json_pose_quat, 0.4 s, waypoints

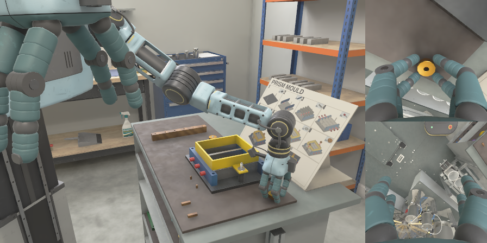R 426 -198 454, 0 0 -100, 0 100 0, 112, tips 19 -66 131, 19 66 131, -19 66 131, -19 -66 131. L 539 361 28, 0 -1 -100, 24 97 -1, 21, tips 19 19 131, 19 -19 131, -19 -19 131, -19 19 131. Base. Camera 631 -369 539, -44 82 -37, 89 46 -3
{"right": {"position": [0.426, -0.198, 0.454], "rotation": [0.001, 0.001, 1.000, 0.000], "gripper": 0.112, "thumb": [0.019, -0.066, 0.131], "index": [0.019, 0.066, 0.131], "middle": [-0.019, 0.066, 0.131], "ring": [-0.019, -0.066, 0.131]}, "left": {"position": [0.539, 0.361, 0.028], "rotation": [0.001, 0.119, 0.993, -0.003], "gripper": 0.021, "thumb": [0.019, 0.019, 0.131], "index": [0.019, -0.019, 0.131], "middle": [-0.019, -0.019, 0.131], "ring": [-0.019, 0.019, 0.131]}, "base": [0.000, 0.000, 0.000]}

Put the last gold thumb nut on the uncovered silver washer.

{"right": {"position": [0.426, -0.198, 0.455], "rotation": [0.000, 0.001, 1.000, 0.001]}, "left": {"position": [0.538, 0.361, 0.028], "rotation": [-0.001, 0.124, 0.992, 0.001], "gripper": 0.009, "thumb": [0.019, 0.011, 0.132], "index": [0.019, -0.014, 0.131], "middle": [-0.019, -0.012, 0.131], "ring": [-0.019, 0.014, 0.131]}}
